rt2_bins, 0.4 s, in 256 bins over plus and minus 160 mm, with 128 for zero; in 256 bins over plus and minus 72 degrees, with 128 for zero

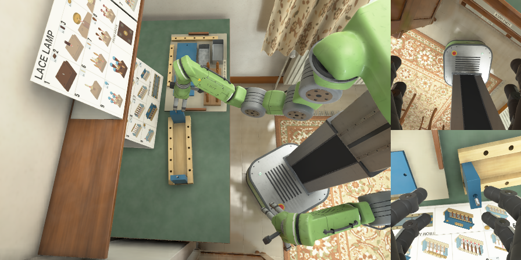R 455 -533 184, 19 -7 -98, 56 83 5, 68, tips 19 -42 147, 18 42 147, -18 42 147, -18 -42 147. L 373 118 221, 0 0 -100, 0 -100 0, 126, tips 18 74 147, 18 -74 147, -18 -74 147, -18 74 147. Base. Camera 559 -8 1213, -9 -33 -94, -88 46 -8

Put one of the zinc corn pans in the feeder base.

0 52 86 126 136 130 91 116 128 128 128 128 128 128 128 128 128 128 128 128 128 128 128 128 128 128 0 128 128 128 128 128 128 128 128 128 128 128 128 128 128 128
